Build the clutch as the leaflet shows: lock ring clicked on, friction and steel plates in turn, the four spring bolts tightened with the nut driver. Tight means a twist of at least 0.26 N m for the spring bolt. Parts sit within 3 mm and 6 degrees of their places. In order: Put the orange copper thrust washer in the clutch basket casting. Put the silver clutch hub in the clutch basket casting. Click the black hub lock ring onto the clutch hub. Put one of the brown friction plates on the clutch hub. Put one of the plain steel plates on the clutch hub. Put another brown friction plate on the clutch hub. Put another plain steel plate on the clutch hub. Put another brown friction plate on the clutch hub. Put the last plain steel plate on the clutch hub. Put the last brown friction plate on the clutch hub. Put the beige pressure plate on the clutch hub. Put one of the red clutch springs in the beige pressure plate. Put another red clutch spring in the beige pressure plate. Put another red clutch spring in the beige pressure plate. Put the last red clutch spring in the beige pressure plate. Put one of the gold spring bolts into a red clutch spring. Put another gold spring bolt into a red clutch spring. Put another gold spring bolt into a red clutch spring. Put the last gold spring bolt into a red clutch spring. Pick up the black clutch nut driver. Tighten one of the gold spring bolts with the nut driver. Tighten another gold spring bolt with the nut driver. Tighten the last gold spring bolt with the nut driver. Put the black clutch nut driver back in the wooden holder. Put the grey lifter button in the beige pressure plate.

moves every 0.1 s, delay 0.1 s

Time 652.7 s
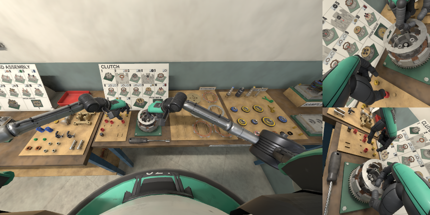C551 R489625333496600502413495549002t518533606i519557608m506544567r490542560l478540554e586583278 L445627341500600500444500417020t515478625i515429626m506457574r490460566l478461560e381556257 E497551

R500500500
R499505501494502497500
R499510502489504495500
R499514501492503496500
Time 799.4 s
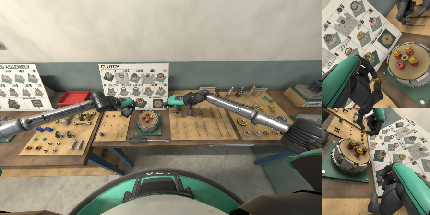C551 R512629350483598508411481541015t517526606i517568608m506543574r490540566l479539560e601569280 L459623341500600500461500408003t518466606i519441608m507455565r490458558l479459552e384556266 E497551

L532500493501490500500
L512500497500496500500
L500500500
hold
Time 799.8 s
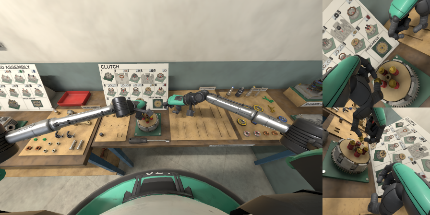C551 R512629350483598508411481541015t517526606i517568608m506543574r490540566l479539560e600569280 L473623339501600501476501403003t518466606i519441608m507455565r490458558l479459552e392563272 E497551

hold
hold
L500504501500500498500
L499507502499500495500
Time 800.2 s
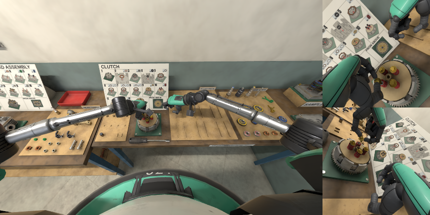C551 R512629350483598508411481541015t517526606i517568608m506543574r490540566l479539560e601569280 L473623339501600501476502403003t518466606i519441608m507455565r490458558l479459552e392563272 E497551

L499507502
L499505501500500498500
L500506500
L500507500
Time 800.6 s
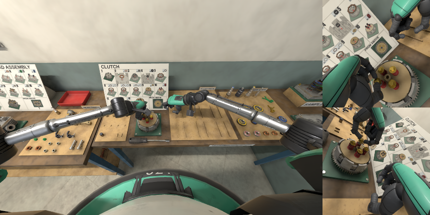C551 R512629350483598508411481541015t517526606i517568608m506543574r490540566l479539560e601569280 L473625340506600501476502403003t518466606i519441608m507455565r490458558l479459552e391563271 E497551

L500507500499500500500
hold
R500500501
hold
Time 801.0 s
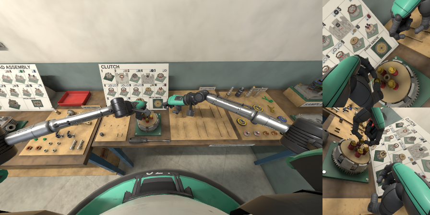C551 R512629350483598508411481541015t517526606i517568608m506543574r490540566l479539560e601569280 L473626340507600501476502403003t518466605i519440608m507455565r490458558l479459552e391564271 E497551

hold
L499505499
L499503499
L499503500
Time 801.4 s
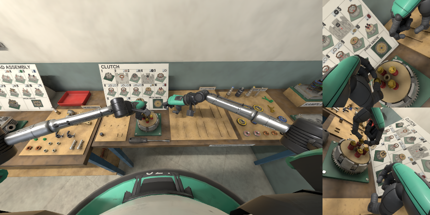C551 R512629350483598508411481541015t517526606i517568608m506543574r490540566l479539560e601569280 L473625340507600501476502403003t518466605i519440608m507455565r490458558l479459552e391564271 E497551

L499504501
hold
L499505500
hold
